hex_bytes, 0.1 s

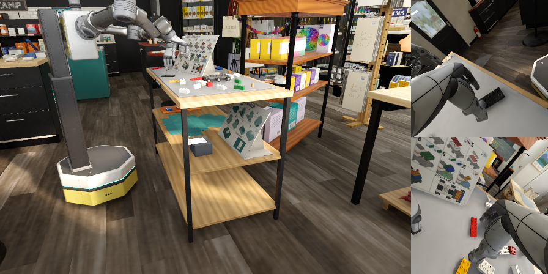R -157 176 1745, -1 100 0, 95 0 31, 55, tips 11 2 134, 16 100 136, 7 47 80, -11 44 71. L -270 262 1881, 0 100 0, 6 0 100, 18, tips 16 -27 122, 18 -75 124, 7 -47 80, -11 -43 72. Base. Camera 1167, -1 38 92, 100 2 0

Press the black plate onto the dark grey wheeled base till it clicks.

80080080080080080078180080080080080080080080080080080080080080084D800800800D31800800800800800800800800800800800800800800800
